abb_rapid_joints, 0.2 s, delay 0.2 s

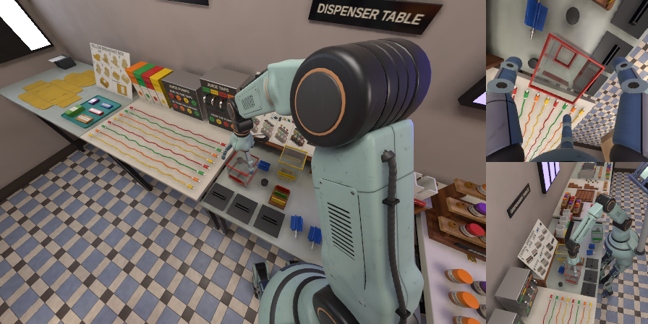R joints -20 27 97 -3 49 -121, 470 177 163, -1 0 -100, -80 60 0, 142, tips 0 -82 147, 70 40 147, -70 41 147. Torso joints 280. Base. Camera 45 205 721, 58 -4 -81, -7 -100 0
MoveAbsJ [-20.3,27.0,97.2,-3.5,49.1,-120.8], vmax, fine, tool0;
g_MoveTo 142.1;
Set_thumb [0.0,-81.6,146.8];
Set_index [70.0,40.4,146.7];
Set_middle [-70.0,40.5,147.0];
Set_torso [279.9];
Set_base [0.0,0.0,0.0];

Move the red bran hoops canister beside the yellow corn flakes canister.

MoveAbsJ [-20.4,27.7,97.8,-3.5,47.7,-120.6], vmax, fine, tool0;
Set_thumb [0.0,-80.7,146.8];
Set_index [69.8,40.5,146.7];
Set_middle [-69.9,40.5,147.1];
Set_base [-0.2,-0.1,0.0];
